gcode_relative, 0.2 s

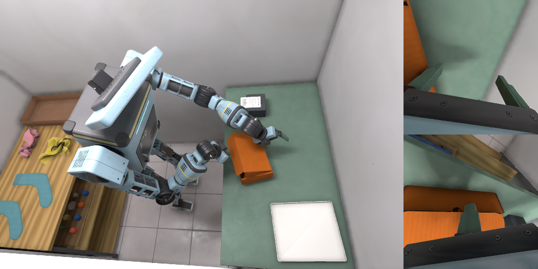R 463 22 93, 32 34 -88, -72 69 0, 0. L 699 110 105, 59 9 -80, 79 13 59, 108. Base. Camera 652 -474 1229, -26 45 -85, 96 20 -19

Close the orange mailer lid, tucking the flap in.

T1 G91 G1 X-1.7 Y-0.1 Z4.5
T2 G91 G1 X0.0 Y0.0 Z0.0 A0.0 B0.0 C0.0 S108.8
